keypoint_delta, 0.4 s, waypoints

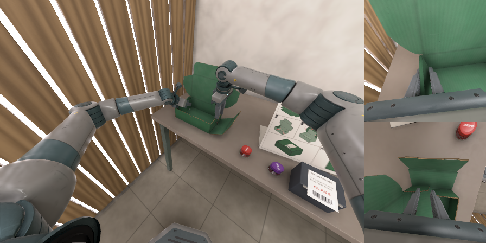R 211 444 549, 10 99 12, -66 16 -74, 32. L 39 486 723, 50 59 63, 80 -2 -60, 23. Base. Head 13 42. Camera 528, 0 67 74, 100 0 0

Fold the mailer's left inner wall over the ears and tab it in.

R500507502502500501496500494 L514504491487516502463499518 B500500500
